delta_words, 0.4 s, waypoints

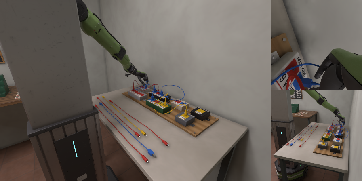R 84 364 1138, 44 72 -54, 79 -1 61, 12, tips 15 28 125, 15 67 125, 6 43 72, -10 40 66. Base. Camera 1258, -1 36 93, 100 2 0

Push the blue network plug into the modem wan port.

R right 3 down 2 near 2 tipaway 0 close 11t500509500i500491500m500501502r500500500 B500500500
